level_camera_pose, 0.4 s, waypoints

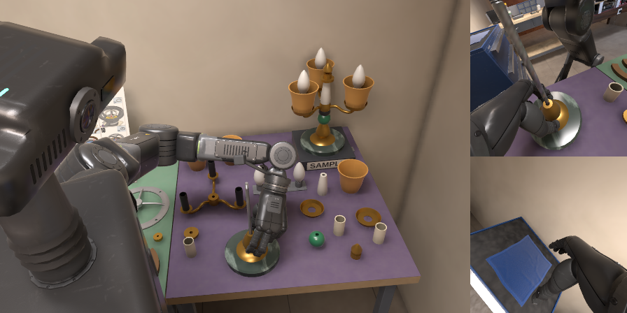R 308 301 -105, 0 100 0, 93 0 37, 96, tips 15 -12 123, 21 106 124, 4 106 125, -13 107 122, -28 104 102. L -18 760 617, -39 92 -1, -3 0 100, 45, tips 15 -17 125, 24 -77 126, 6 -78 126, -10 -42 58, -22 -41 53. Base. Camera 811, -5 62 78, 100 8 0
R577575224500600500593500537096t500500500i500500500m500500500r500500500l500500500 L495690404461592499497500600045t500500500i500500500m500500500r500500500l500500500 B500500500

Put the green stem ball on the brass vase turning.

L507679405468595499497500600059t500507500i499493500m500494500r500500503l500500503
